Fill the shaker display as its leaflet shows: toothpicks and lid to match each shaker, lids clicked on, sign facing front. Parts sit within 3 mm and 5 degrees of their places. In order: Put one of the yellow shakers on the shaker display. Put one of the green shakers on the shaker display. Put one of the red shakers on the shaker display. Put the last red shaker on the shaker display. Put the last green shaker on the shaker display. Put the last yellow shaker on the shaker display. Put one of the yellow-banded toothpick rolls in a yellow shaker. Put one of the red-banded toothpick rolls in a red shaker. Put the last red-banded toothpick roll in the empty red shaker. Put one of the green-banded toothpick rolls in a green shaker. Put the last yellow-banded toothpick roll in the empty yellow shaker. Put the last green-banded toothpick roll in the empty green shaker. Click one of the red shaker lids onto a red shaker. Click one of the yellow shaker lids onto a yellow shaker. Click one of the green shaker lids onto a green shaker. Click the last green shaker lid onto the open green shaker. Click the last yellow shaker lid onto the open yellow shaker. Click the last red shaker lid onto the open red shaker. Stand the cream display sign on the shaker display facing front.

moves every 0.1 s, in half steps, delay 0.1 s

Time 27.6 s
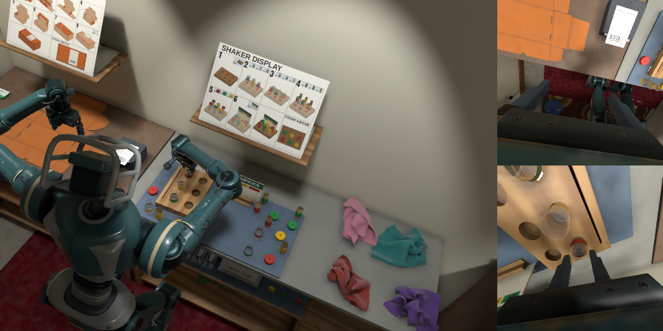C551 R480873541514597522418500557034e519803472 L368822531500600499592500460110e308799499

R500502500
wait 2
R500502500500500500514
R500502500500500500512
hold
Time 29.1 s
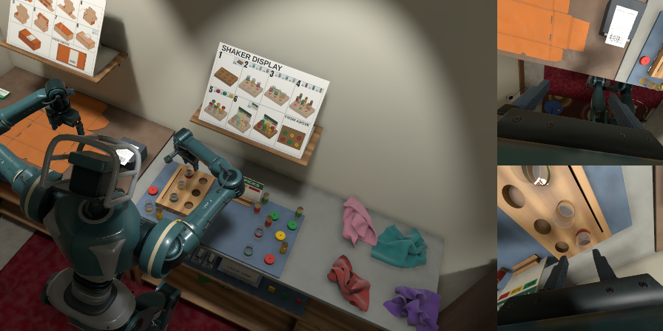C551 R484862538515597518425500566046e521798470 L368822531500600499592500460110e308799499

R567484441495530506500e555482447
R576500433495532506506
R579506433495534506500
R578510431495534506500
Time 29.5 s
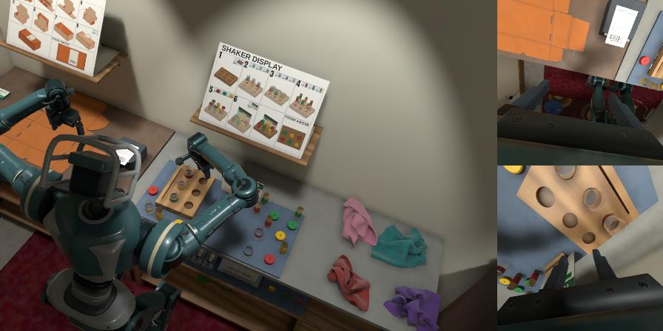C551 R499860525515598511443500582050e532795459 L368822531500600499592500460110e308799499

R578510431495534506500
R578510431495534506500
R578508431497534508500
R578508431498534506500
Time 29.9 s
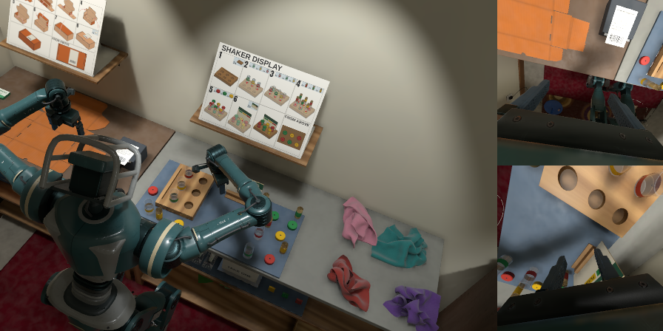C551 R516862510512599505465500594052e544797444 L368822531500600499592500460110e308799499

R576510433498532506500
R575510435497532508500e525506417
R576510433497534508500
R578508434499534507500
